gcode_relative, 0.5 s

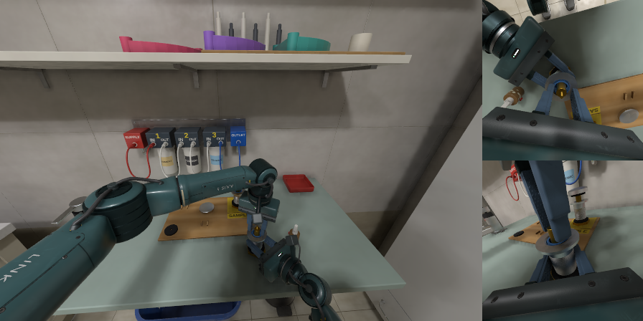R 476 -99 41, 84 51 -18, 52 -86 0, 40. L 474 -100 97, 2 2 -100, 49 87 3, 32. Base. Camera 120 -10 521, 89 -10 -45, -11 -99 0

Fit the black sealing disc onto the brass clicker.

T1 G91 G1 X0.0 Y0.0 Z0.0 A0.0 B0.0 C0.0 S30.0
T2 G91 G1 X3.1 Y14.4 Z47.8 A-0.2 B-0.8 C5.1 S32.7
